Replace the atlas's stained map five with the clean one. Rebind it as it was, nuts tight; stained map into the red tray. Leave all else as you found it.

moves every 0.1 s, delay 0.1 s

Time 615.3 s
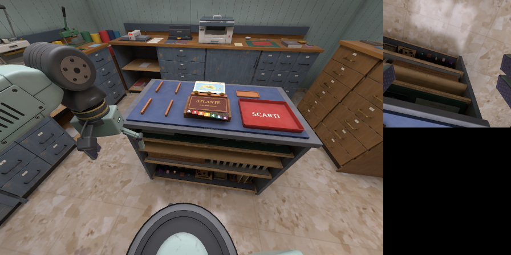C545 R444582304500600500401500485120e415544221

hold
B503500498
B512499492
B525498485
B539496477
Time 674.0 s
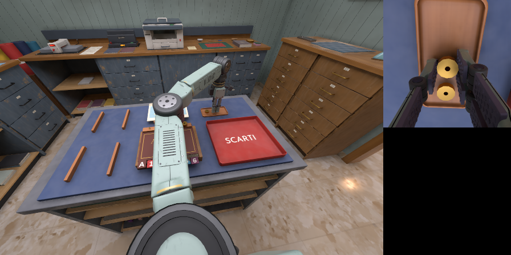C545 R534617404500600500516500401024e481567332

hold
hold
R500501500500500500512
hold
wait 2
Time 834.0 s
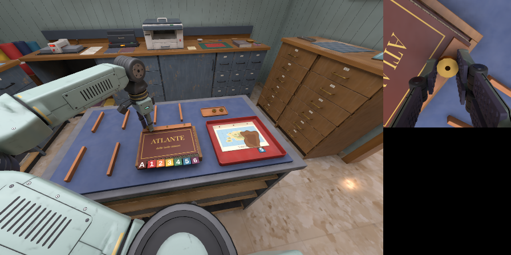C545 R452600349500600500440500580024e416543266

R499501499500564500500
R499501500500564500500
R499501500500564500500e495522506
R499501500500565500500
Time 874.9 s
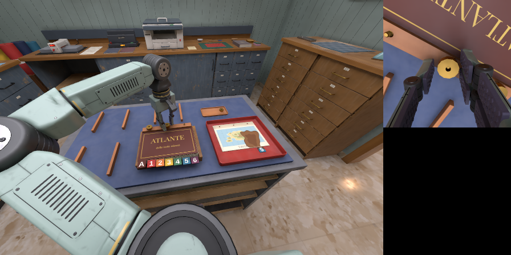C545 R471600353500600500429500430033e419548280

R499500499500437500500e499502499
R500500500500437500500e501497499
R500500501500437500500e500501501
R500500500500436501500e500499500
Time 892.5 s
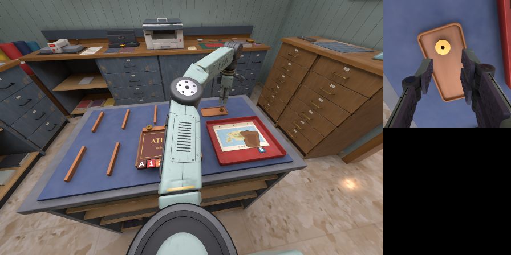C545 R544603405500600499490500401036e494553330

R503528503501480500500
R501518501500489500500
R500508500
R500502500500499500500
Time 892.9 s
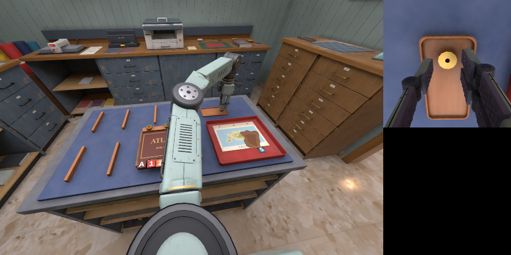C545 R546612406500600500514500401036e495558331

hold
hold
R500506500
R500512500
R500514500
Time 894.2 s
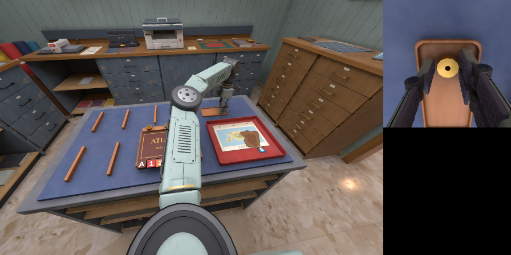C545 R546618406500600500515500401028e494560332

hold
hold
hold
hold
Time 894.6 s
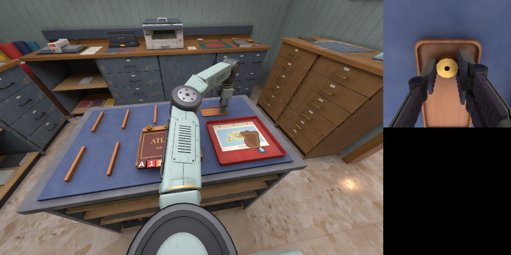C545 R546618406500600500515500401024e494560332

hold
hold
R500490500
R500480500500497500500
R500470499500481500500
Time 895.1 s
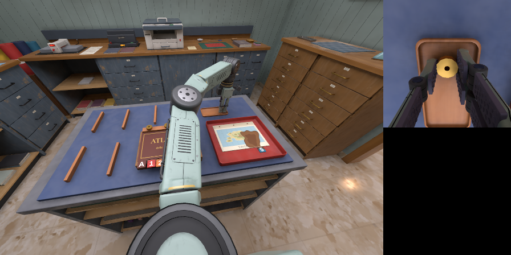C545 R546616406500600500515500401024e494560332

R499466499500462500500
R498465498500451501500
R497464497500446501500
R495465494500446500500e500477493
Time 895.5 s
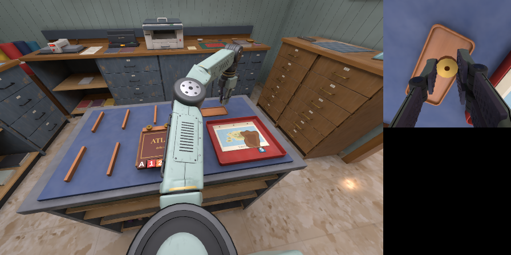C545 R545602405500600500563500423024e496554330

R490465492500444500500
R481468484500445500500
R473473475500444500500
R465484467499446500500e443483484
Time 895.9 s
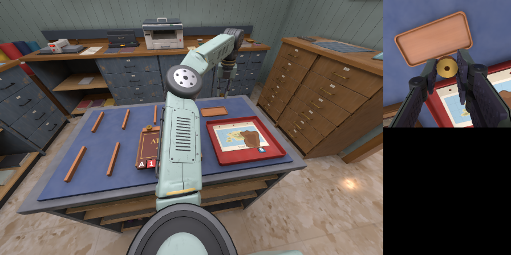C545 R540588400500600501600500490024e492544327

R460494463499445500500e435499485
R458500462499445500500e435507484
R457500461499444500500e440503478
R457499460499444500500e445503474
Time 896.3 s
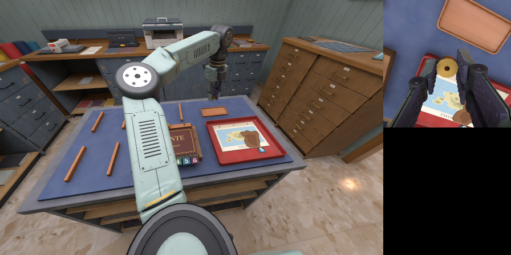C545 R524586385500600501578499562024e467540320

R457500460499444500500e449502471
R457501461499444500500e452505470
R458500461499445500500e457498464
R460500462499447500500
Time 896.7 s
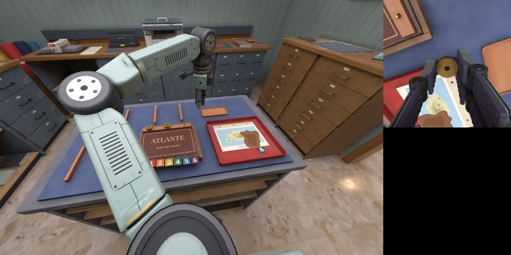C545 R506586370500600501511499599024e446541308

R463501465499452500500
R472504474499470500500
R481506483499488500500
R492505493
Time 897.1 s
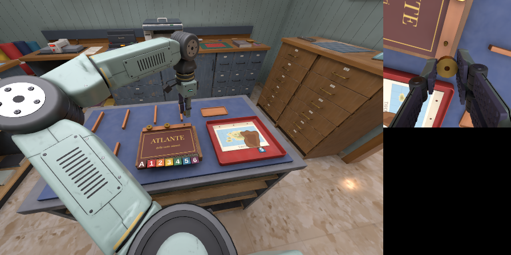C545 R493586357500600500457500590024e433536292

hold
R500500500500500500500
hold
R499501500
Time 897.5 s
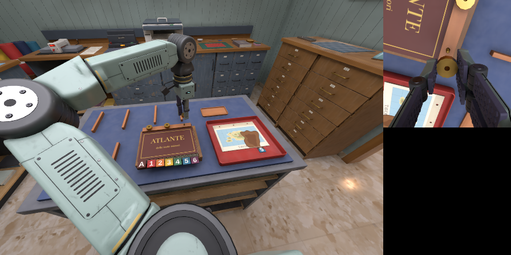C545 R491587356500600500457500590024e431536290

R498509500500498500500
R498517500500496500500
R498521499500496500500
R499520500500497500500
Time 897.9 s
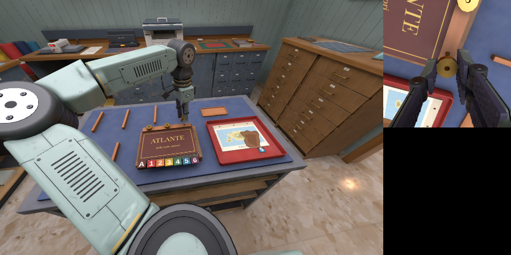C545 R491592356500600500454500589024e430537290

R500516500500498500500
R500512500
R500509500
R500507500e497507502
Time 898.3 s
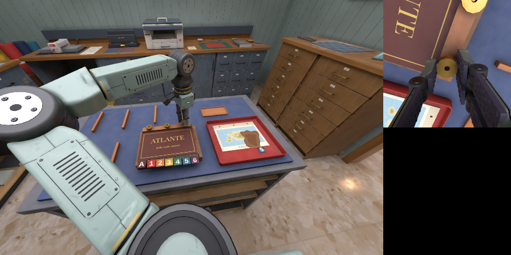C545 R491598356500600500452500588024e429539290

R500504500e497505501
hold
hold
hold
R500501500500525499500
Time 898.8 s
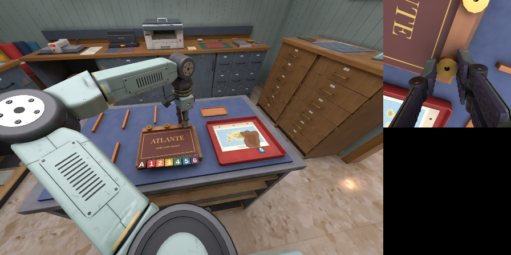C545 R491600356500600500452500588024e428541291

R500501500500550499500
R500501500500563499500
R500501500500563500500e495524508
R500501500500563500500
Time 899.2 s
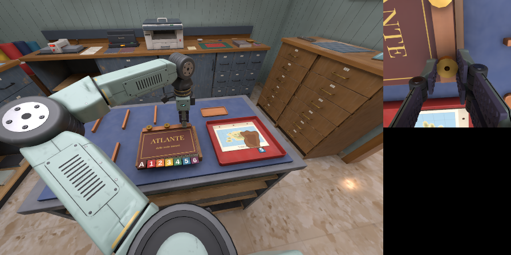C545 R491600356500600500505500600024e427546292

R500501500499563500500
R500501500499563500500
R500501500499563500500e499508503
R500501500499564500500e500504502
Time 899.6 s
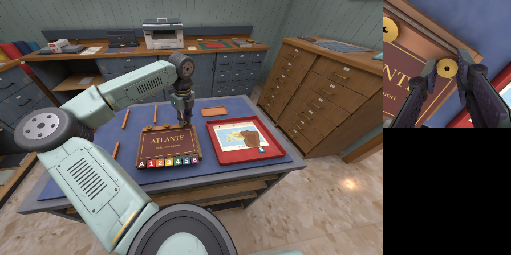C545 R491600356500600500581500559024e425555295

R500501500500565500500e500498499
R500501500499564500500e500500500
R500501500499563500500
R500501500500564500500e501500501
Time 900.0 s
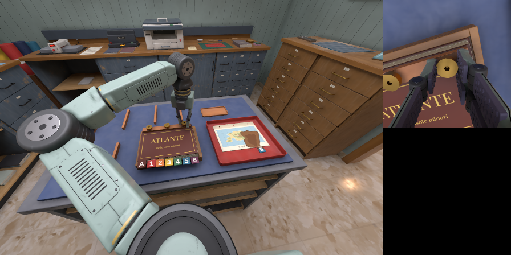C545 R491600356500600500597500474024e425555295

R500501500500563500500
R500501500500564500500e501495499
R500501500500565500500e500500500
R500501500500563500500e500503501
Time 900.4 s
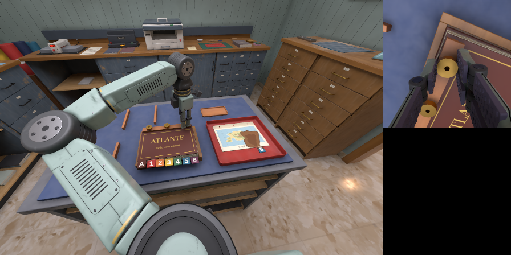C545 R491600356500600500539500408024e425556295

R501501500499564500500e500500500
R501501500499563500500
R501501500500565500500e500495498
R500501500499563500500
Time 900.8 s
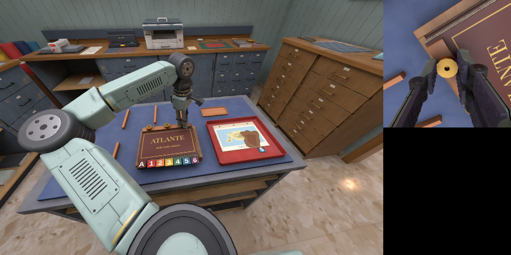C545 R491600356500600500453500412024e425556296

R500501500499563500500e500504502
R500501500499564500500e500500500
R500501500500564500500
R500501500500563500500
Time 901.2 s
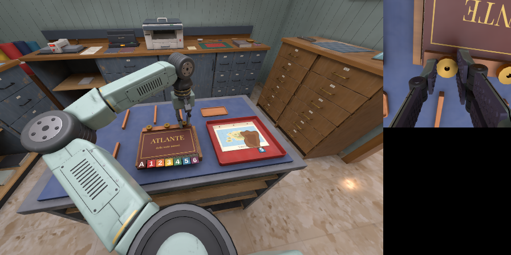C545 R491600356500600500402500482024e425556296

R500501500500559500500
R500501500500539500500
R500501500500516500500
hold
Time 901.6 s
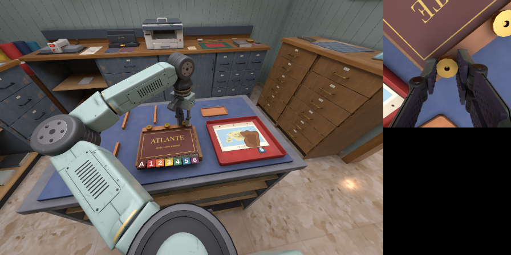C545 R491600356500600500416500555024e425561297

hold
R500501500500500500510
R500501500500499500509
hold
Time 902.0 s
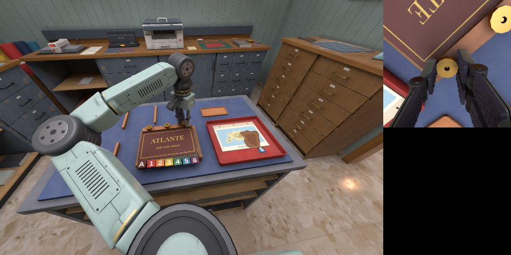C545 R491600356500600500418500558024e425561297

hold
R500499500500496500500
R500499500500475500500
R500500500500452500500e501484495
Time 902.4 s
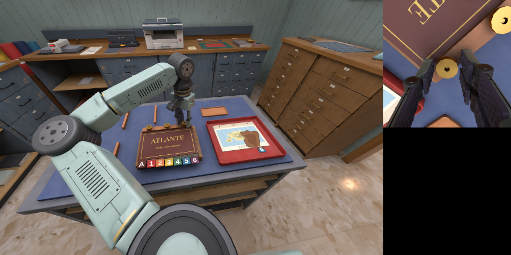C545 R491600356500600500417500556033e425561297

R500500500500439500500
R500500500500437500500
R500500500500436500500
R500500500500437500500
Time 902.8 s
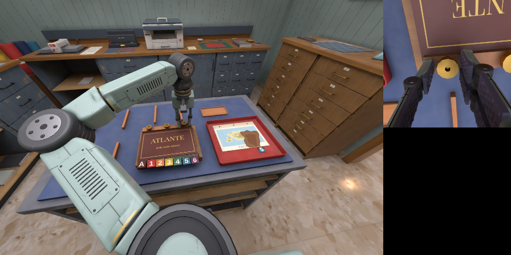C545 R491600356500600500402500482033e426554295

R500499500500436500500
R500499500500436500500e502486495
R500500500500436500500e501492497
R500500500500437500500e499500499
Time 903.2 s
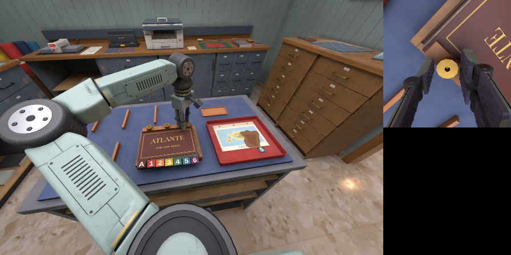C545 R491600356500600500453500412033e427547293

R499500500500436500500e500500499
R500500500500436500500e499502500
R500500500500436500500e500500500
R500500500500437500500e500502501
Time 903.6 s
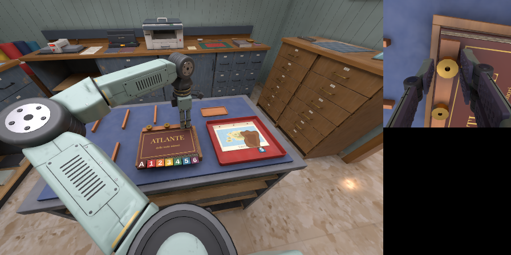C545 R491600356500600500539500408033e427547292

R500500500500436501500e500500500
R500500500500436501500e501496499
R500500500500435500500e500498499
R500500500500436500500e500498499
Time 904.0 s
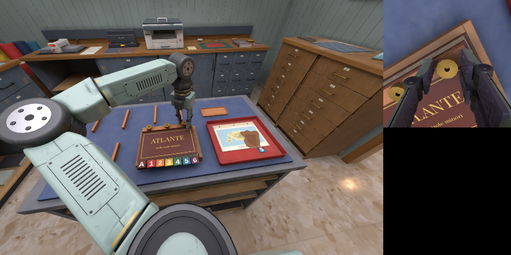C545 R491600356500600500596500473033e427546292

R500500500500436500500e500501500
R500500500500436501500e500499500
R500500500500436500500e499502500
R500500500500441500482
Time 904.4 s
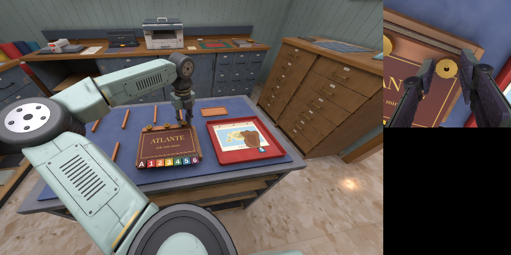C545 R491600356500600500581500559033e427546292

R500500500500461500500
hold
R500500500500497500500
hold
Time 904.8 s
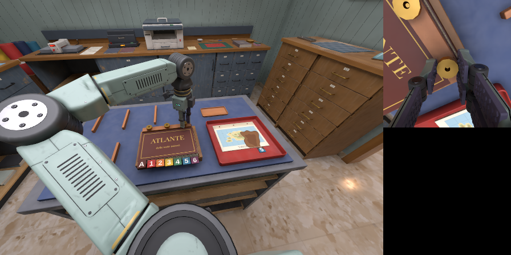C545 R490600356500600500537500593025e427544291

hold
hold
hold
R501500501500505500500
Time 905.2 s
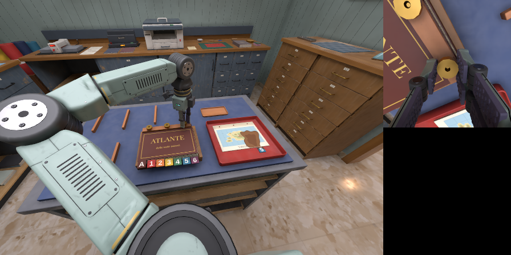C545 R490600356500600500536500593024e428544291

R501500501500526500500e497512504
R501500501500549500500
R501500501500562499500
R501500501500565499500
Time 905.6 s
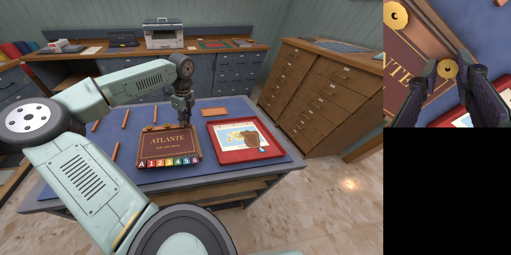C545 R491600356500600500564501577024e427547293

R501500501500566499500
R501500500500564499500
R501500500500565499500e499507502
R501500500500565499500
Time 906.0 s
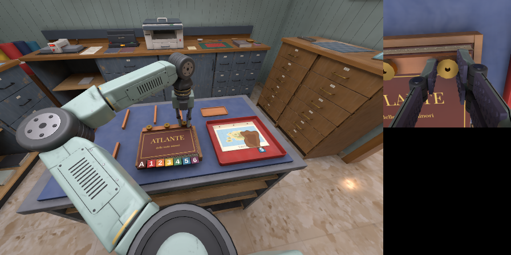C545 R490600356499600500600501498024e426555295

R501500500500566499500e499500499
R500500500500565499500e500500500
R500500500500563499500e500498499
R500500500500564500500e500500500
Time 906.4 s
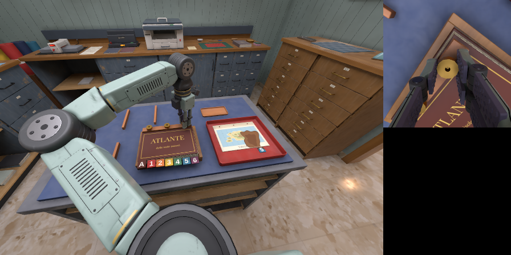C545 R491600356500600500560500420024e426555295

R500500500500563500500e500502501
R500500500499564500500e500498499
R500500500499565500500
R500500500500564500500e500500500
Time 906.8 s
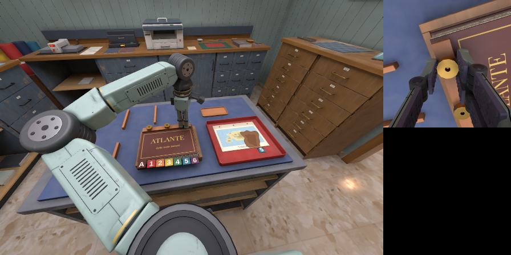C545 R491600356500600500475500403024e425556295

R499500500500563500500e500499500
R499500500500564500500e500499500
R499500500500565500500e500498499
R499500500500565500500
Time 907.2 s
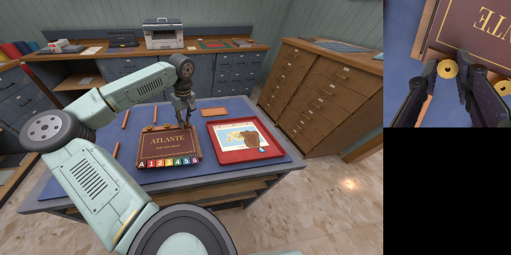C545 R491600356500600500409500459024e425556296

R500500501500563500500
R500500501500558500500
R500500501500539500500
hold
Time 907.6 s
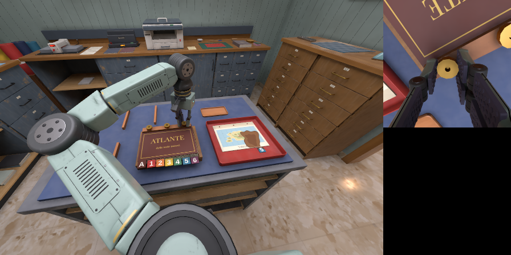C545 R491600356500600500411500545024e425560297

R500499501500503500500
hold
R500499501500500500510
R500499501500499500509
